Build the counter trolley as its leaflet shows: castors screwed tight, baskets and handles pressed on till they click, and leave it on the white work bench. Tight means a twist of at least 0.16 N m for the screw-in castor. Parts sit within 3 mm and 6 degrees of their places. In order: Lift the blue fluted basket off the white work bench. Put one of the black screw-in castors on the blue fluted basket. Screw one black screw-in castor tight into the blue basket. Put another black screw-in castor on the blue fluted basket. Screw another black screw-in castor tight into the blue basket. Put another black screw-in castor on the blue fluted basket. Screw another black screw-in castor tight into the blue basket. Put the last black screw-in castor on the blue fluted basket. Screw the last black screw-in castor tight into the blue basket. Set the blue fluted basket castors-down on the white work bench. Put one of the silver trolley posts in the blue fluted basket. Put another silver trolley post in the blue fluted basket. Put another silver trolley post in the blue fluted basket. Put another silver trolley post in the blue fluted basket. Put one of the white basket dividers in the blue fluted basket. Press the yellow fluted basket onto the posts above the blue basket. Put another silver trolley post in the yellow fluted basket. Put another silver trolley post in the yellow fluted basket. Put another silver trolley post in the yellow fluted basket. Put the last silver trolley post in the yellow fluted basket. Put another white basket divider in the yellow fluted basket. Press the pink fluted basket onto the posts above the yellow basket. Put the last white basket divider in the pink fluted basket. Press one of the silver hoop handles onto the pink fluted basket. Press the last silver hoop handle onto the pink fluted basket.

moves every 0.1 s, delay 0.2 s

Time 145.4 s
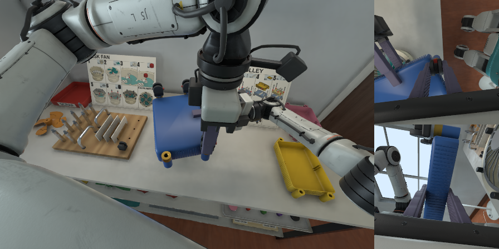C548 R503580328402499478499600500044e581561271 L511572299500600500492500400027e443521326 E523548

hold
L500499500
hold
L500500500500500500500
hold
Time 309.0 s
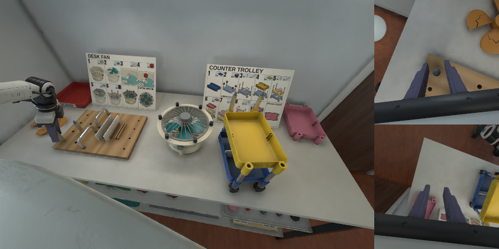C548 R642557309500600500400500497032e614506241 L345636352468594487463500593038e377541293 E523548

hold
hold
hold
L500499500
L500492500
L501483500
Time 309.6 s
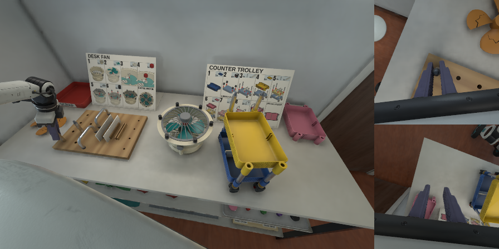C548 R642557309500600500400500497032e614506241 L345636352468594487463500593015e377541293 E523548

L505471502500501499500
L512462504499504498500
L528464504498508497500
L542471503497513496500
L549476499496515495500
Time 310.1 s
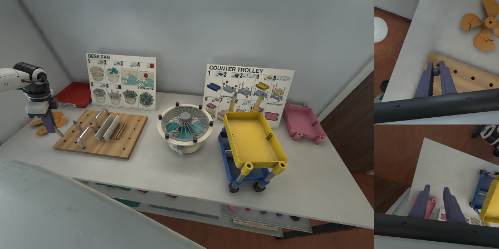C548 R642557309500600500400500497032e614506241 L349621354469594489467501594015e375538290 E523548

L552480495496516495500
L553483493496517494500
L553484492496517494500
L553486491497518494500
L552487491497518494500
